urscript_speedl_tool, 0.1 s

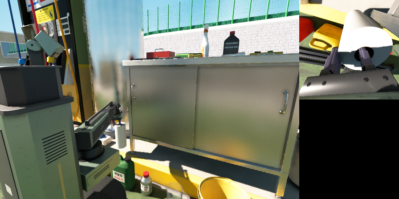R -324 540 1321, 0 100 0, 100 0 -3, 43. Base. Camera 848, 0 22 98, 100 2 0

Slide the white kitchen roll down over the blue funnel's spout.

speedl(in_tool([0.001, 0.000, -0.100, -0.06, 0.04, 0.00]), a=5)
rq_move(145)
set_base([0.000, 0.000, 0.00])
